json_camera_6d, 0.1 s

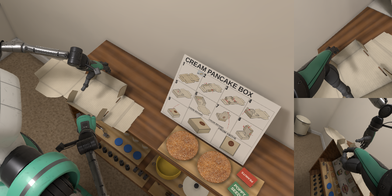R -267 129 1304, -8 27 96, -23 -94 25, 0, tips 33 78 94, 29 109 122, 5 40 64, -10 38 59, -22 37 55. L -232 -72 1385, -12 70 71, -59 52 -62, 96, tips 15 36 106, 21 -129 107, 4 -130 109, -13 -131 105, -31 -125 84. Base. Camera 1948, 0 -57 -82
{"right": {"position": [-0.267, 0.129, 1.304], "rotation": [-0.969, 0.205, -0.136, -0.234, -0.940, 0.248], "gripper": 0.000, "thumb": [0.033, 0.078, 0.094], "index": [0.029, 0.109, 0.122], "middle": [0.005, 0.040, 0.064], "ring": [-0.010, 0.038, 0.059], "little": [-0.022, 0.037, 0.055]}, "left": {"position": [-0.232, -0.072, 1.385], "rotation": [0.800, 0.490, -0.346, -0.588, 0.524, -0.617], "gripper": 0.096, "thumb": [0.015, 0.036, 0.106], "index": [0.021, -0.129, 0.107], "middle": [0.004, -0.130, 0.109], "ring": [-0.013, -0.131, 0.105], "little": [-0.031, -0.125, 0.084]}, "base": [0.000, 0.000, 0.000]}

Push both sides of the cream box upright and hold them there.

{"right": {"position": [-0.267, 0.129, 1.304], "rotation": [-0.969, 0.205, -0.136, -0.234, -0.940, 0.248], "gripper": 0.000, "thumb": [0.033, 0.078, 0.094], "index": [0.029, 0.109, 0.122], "middle": [0.005, 0.040, 0.064], "ring": [-0.010, 0.038, 0.059], "little": [-0.021, 0.037, 0.055]}, "left": {"position": [-0.229, -0.072, 1.388], "rotation": [0.826, 0.460, -0.326, -0.552, 0.541, -0.634], "gripper": 0.096, "thumb": [0.015, 0.037, 0.106], "index": [0.021, -0.130, 0.107], "middle": [0.004, -0.130, 0.109], "ring": [-0.013, -0.131, 0.105], "little": [-0.030, -0.125, 0.083]}, "base": [0.000, 0.000, 0.000]}
